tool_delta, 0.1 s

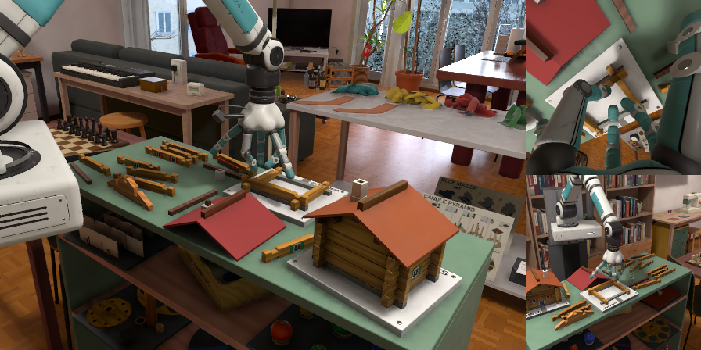R 3 388 981, -1 100 -2, 62 2 79, 24, tips 0 -19 146, 112 -37 130, 12 16 146, -12 16 146, -112 -36 130. Base. Camera 470, 1 39 92, 100 -3 0

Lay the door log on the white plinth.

R552512504502500499496t500503499i500501501m498498499r502498499l501500501 B500500500
